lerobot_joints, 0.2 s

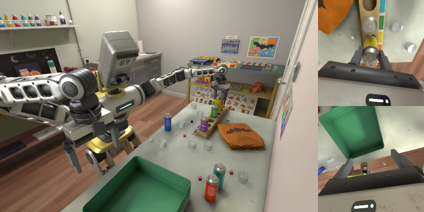R joints -10 134 33 101 -44 96 -150, 358 -298 312, 0 0 -100, 0 -100 0, 110. L joints 134 82 -124 69 -88 101 -116, 369 604 148, 0 0 -100, -98 19 0, 44. Torso joints 316. Base. Camera 718 -447 632, -58 68 -45, 77 64 -4
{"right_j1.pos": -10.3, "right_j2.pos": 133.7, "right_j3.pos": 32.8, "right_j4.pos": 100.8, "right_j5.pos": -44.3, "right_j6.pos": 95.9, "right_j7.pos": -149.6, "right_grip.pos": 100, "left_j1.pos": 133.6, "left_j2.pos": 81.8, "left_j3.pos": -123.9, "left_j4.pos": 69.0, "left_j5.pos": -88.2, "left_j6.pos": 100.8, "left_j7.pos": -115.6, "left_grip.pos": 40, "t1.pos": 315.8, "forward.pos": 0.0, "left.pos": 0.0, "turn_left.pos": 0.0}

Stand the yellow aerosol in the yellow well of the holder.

{"right_j1.pos": -10.3, "right_j2.pos": 133.7, "right_j3.pos": 32.8, "right_j4.pos": 100.8, "right_j5.pos": -44.3, "right_j6.pos": 95.9, "right_j7.pos": -149.6, "right_grip.pos": 100, "left_j1.pos": 130.9, "left_j2.pos": 82.6, "left_j3.pos": -124.4, "left_j4.pos": 70.1, "left_j5.pos": -87.7, "left_j6.pos": 97.6, "left_j7.pos": -115.1, "left_grip.pos": 25, "t1.pos": 315.9, "forward.pos": 0.0, "left.pos": 0.0, "turn_left.pos": 0.0}
